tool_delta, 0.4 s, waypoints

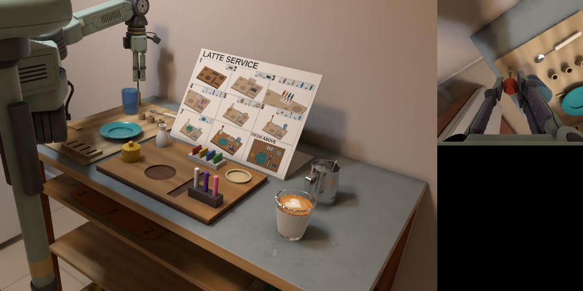R -274 420 1451, 0 100 0, 41 0 -91, 25. Base. Camera 546, 2 43 90, 100 -6 0

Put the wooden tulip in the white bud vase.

R500505428500500500498
